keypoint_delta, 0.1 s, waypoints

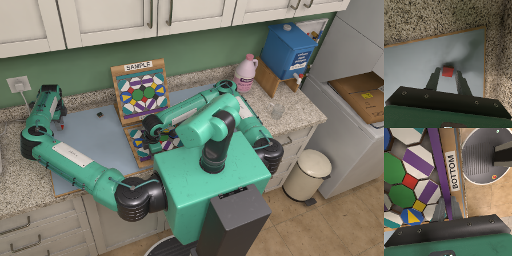R -57 1164 886, 0 100 0, 41 0 -91, 15. L -516 1172 1041, 0 100 0, -6 0 100, 37. Base. Camera 1207, 8 73 68, 99 -11 0

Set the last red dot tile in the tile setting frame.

R501502500498499503501499494 L499504500502499477499499521 B500500500
